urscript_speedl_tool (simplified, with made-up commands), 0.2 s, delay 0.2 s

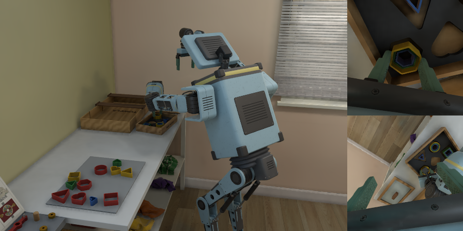R 79 430 2063, 0 100 0, -80 0 -60, 110. L -110 790 2169, 0 100 -1, -79 0 -61, 49. Base. Camera 841, 0 35 94, 100 -1 0

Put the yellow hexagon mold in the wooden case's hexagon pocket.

right: speedl(in_tool([0.000, 0.000, 0.000, 0.00, 0.00, 0.00]), a=5)
right: rq_move(0)
left: speedl(in_tool([0.000, 0.000, 0.003, 0.00, 0.00, 0.00]), a=5)
left: rq_move(153)
set_base([0.000, 0.000, 0.00])
